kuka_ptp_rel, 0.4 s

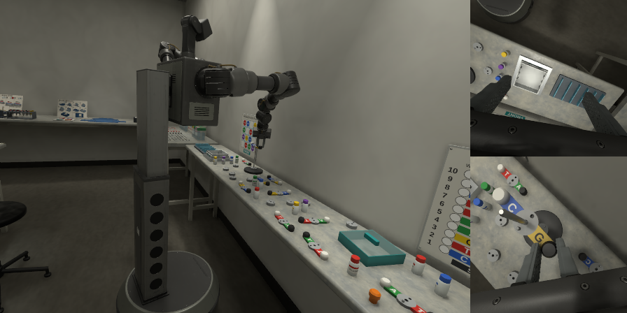R joints 97 5 -118 90 -43 -8 -52, 581 26 197, 29 31 -91, 73 -68 0, 24. L joints -10 125 8 118 -69 28 129, 371 513 402, 0 0 -100, 0 100 0, 110. Torso joints 841. Base. Camera -413 -1086 467, 57 79 -24, 82 -56 9

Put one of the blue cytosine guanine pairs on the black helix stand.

R: PTP_REL {A1 -10.13, A2 -1.95, A3 -3.73, A4 -8.51, A5 6.28, A6 -3.24, A7 -6.83}
R: GRIP(14.3)
